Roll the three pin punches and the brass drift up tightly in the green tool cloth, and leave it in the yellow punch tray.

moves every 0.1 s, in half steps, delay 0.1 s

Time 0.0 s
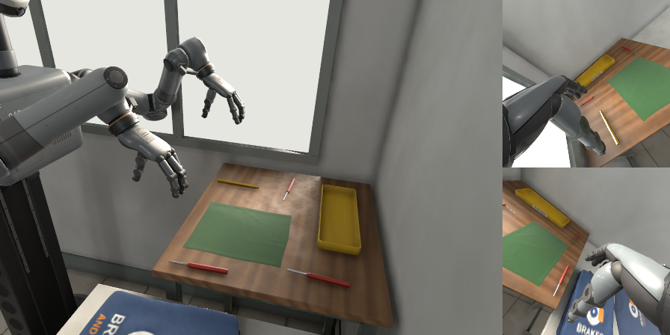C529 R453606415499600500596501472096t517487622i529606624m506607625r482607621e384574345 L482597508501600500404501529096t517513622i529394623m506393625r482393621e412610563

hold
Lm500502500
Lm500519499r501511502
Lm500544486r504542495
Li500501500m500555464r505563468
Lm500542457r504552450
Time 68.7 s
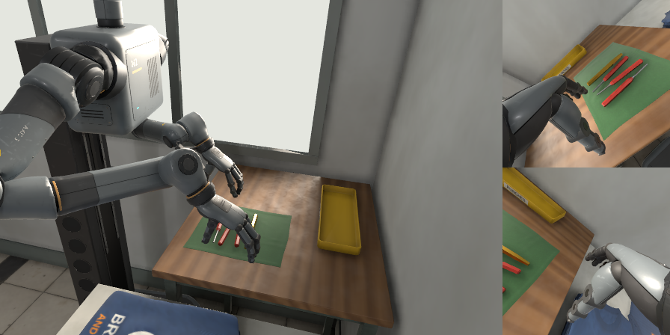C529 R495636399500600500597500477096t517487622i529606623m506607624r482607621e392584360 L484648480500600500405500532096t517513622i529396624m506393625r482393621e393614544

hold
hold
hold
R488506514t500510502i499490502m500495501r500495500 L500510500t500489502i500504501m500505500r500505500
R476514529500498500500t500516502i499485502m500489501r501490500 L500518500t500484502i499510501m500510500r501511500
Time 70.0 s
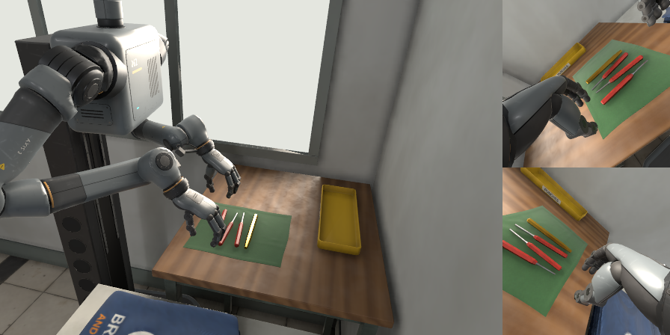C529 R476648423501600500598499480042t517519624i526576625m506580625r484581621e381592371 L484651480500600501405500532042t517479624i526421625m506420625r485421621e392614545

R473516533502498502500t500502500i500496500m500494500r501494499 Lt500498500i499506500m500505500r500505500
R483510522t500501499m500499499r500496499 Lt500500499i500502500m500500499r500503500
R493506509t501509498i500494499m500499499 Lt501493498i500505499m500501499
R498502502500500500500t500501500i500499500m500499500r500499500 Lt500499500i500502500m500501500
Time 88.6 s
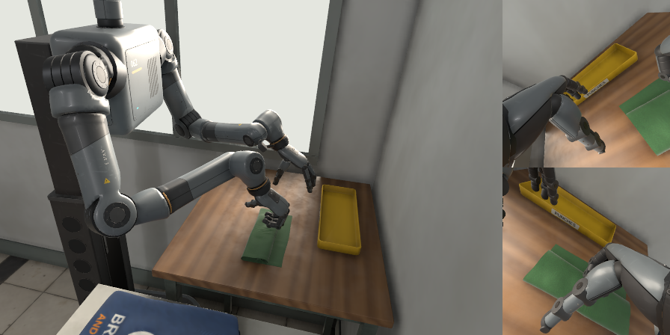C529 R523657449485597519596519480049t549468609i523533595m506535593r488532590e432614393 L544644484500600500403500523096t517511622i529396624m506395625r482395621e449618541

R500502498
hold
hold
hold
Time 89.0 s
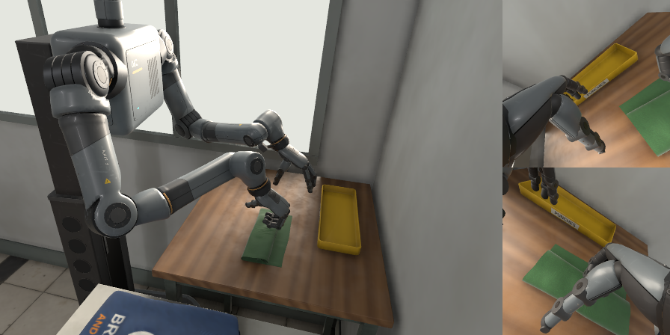C529 R523657449485597519596519480049t549468609i523533595m506534592r488532590e432614393 L544644484500600500403500523096t517511622i529396624m506395625r482395621e449618541

R498500500
hold
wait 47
R477502507500504500500
R452506513500506500500
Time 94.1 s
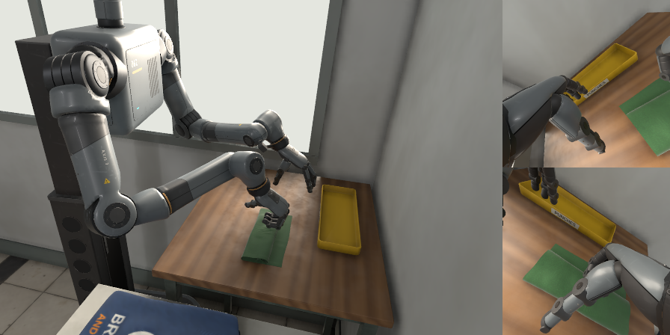C529 R523657449485597519596519480049t549468609i523533595m506534592r488532590e432614393 L544644484500600500403500523096t517511622i529396624m506395625r482395621e449618541

R433512519500506500500
R427516518500506500500
R450528511500506500500
R481538505
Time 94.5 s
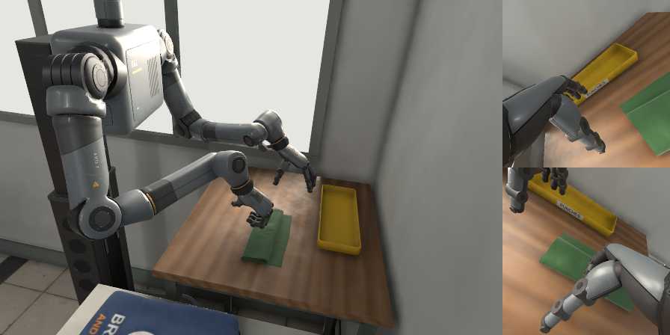C529 R510659452486597520595519475049t549468609i523533595m506534592r488532590e421616393 L544644484500600500403500523096t517511622i529396624m506395625r482395621e449618541

R514530498500498500500
R540516492500494500500
R552506487500494500500e543492494
R555502486500494500500
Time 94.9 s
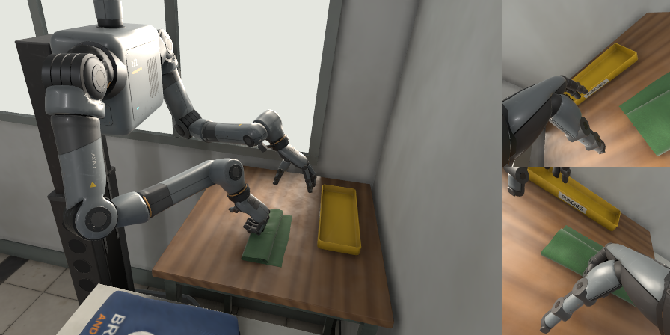C529 R511665452486597519595519476049t549468609i523533595m506533591r488532590e422616394 L544644484500600500403500523096t517511622i529396624m506395625r482395621e449618541

R555502484500492500500m500501501
R557502484500492500500
R559502486500494502500m500502502
R555498486502494502500
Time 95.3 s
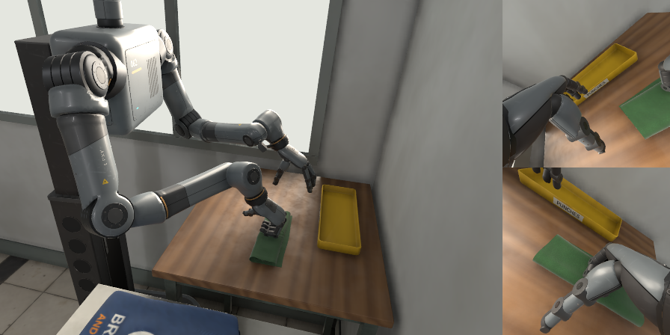C529 R524665448485597518597518481048t549468609i523533595m506533590r488531590e434614394 L544644484500600500403500523096t517511622i529396624m506395625r482395621e449618541

R540482490502494500500
R523464495m500501501
R508456499
R500462500
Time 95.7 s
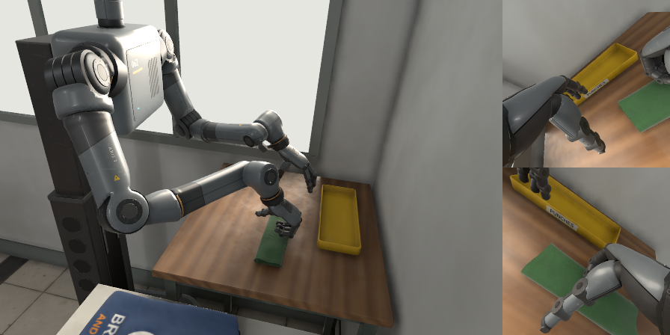C529 R532662446484597518597519484049t549468609i523533595m506535592r488532590e439612393 L544644484500600500403500523096t517511622i529396624m506395625r482395621e449618541

R498480502
R500494500
hold
R500500500
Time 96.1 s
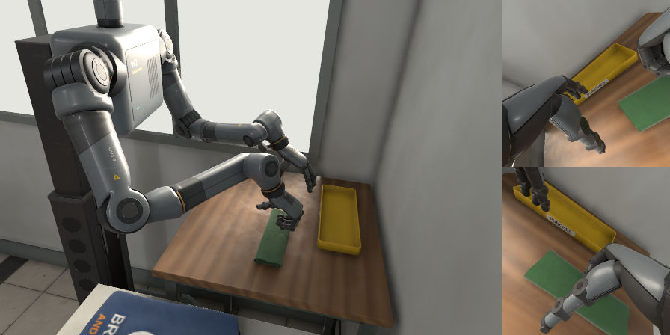C529 R532657446484597518597519484049t549468609i523533595m506535591r488532590e439612393 L544644484500600500403500523096t517511622i529396624m506395625r482395621e449618541

hold
hold
hold
hold
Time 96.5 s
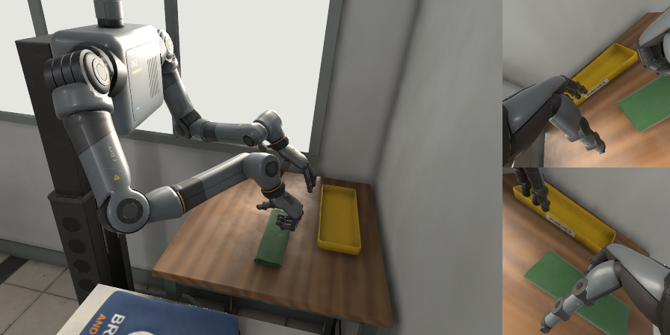C529 R532657446484597518597519484049t549468609i523533595m506535591r488532590e439612393 L544644484500600500403500523096t517511622i529396624m506395625r482395621e449618541

hold
hold
hold
hold
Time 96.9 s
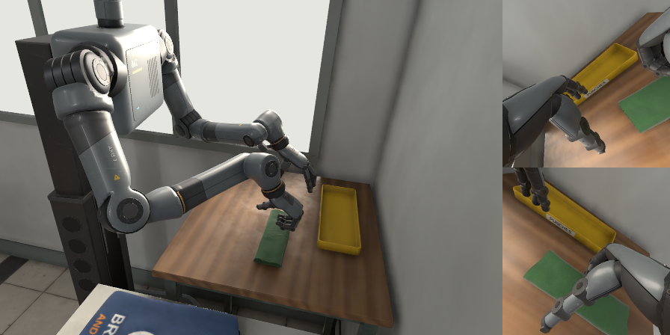C529 R532657446484597518597519484049t549468609i523533595m506535591r488532590e439612393 L544644484500600500403500523096t517511622i529396624m506395625r482395621e449618541

hold
hold
hold
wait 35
R477504507500504500500
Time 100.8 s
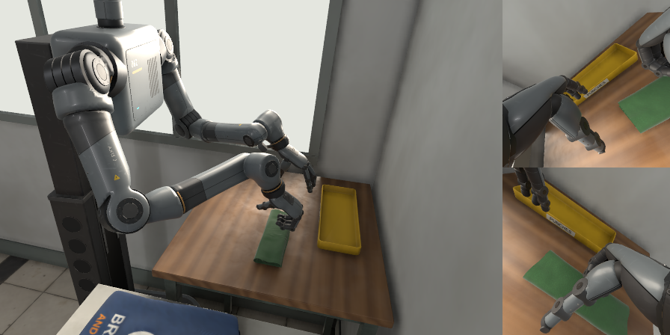C529 R532657446484597518597519484049t549468609i523533595m506535591r488532590e439612393 L544644484500600500403500523096t517511622i529396624m506395625r482395621e449618541

R450508513500508500500
R429514518500512500500e446514496
R422518519498514500500e442514498
R446528512498510500500
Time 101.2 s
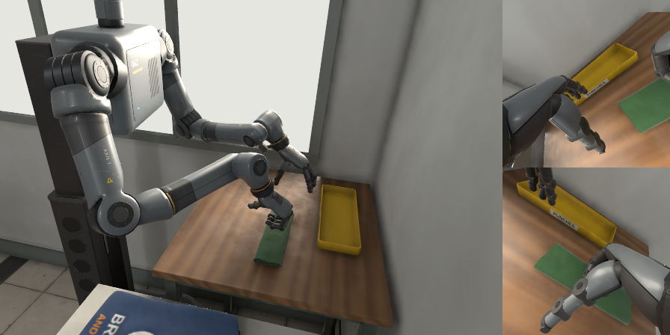C529 R523658449485597519596519479049t549468609i523533595m506535591r488532590e432614393 L544644484500600500403500523096t517511622i529396624m506395625r482395621e449617541

R479538505500504500500
R515532496
R538518489500496500500
R552506487500492500500
